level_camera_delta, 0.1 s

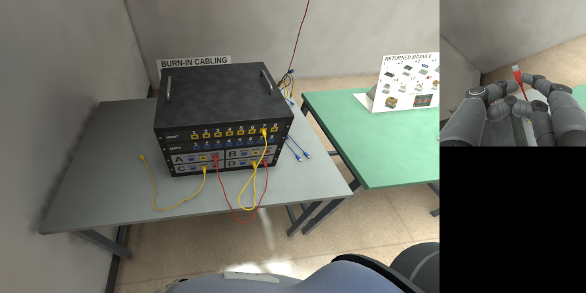R 333 121 912, -9 56 83, 93 35 -14, 0, tips 0 0 169, 15 25 179, -15 -24 120. Base. Head -7 49. Camera 1563, 0 76 65, 100 0 0

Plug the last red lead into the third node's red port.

R506469490502502500500t500517488i500477492m500499499 B500500500
